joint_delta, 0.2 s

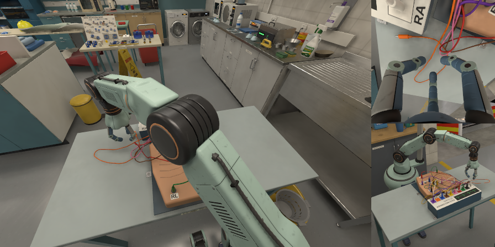R joints -36 40 56 -6 77 -133, 498 364 102, -1 0 -100, -98 17 1, 36, tips 0 -26 147, 22 13 147, -23 13 147. Torso joints 186. Base. Head -13 46. Camera 56 192 587, 68 -16 -72, -22 -97 0

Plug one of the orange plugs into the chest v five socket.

R489528514496457463501t500500500i500500500m500500500 B500500500 E500500
